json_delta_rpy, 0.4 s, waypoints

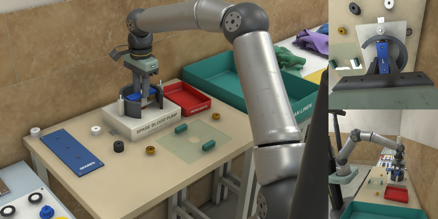R 635 -103 106, 0 0 -100, 100 1 0, 29. Camera -239 576 710, 64 -57 -52, -66 -75 1

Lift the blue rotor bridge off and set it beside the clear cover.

{"arm": {"position": {"x": -0.9, "y": 0.4, "z": 19.0}, "grip": 0.00}}
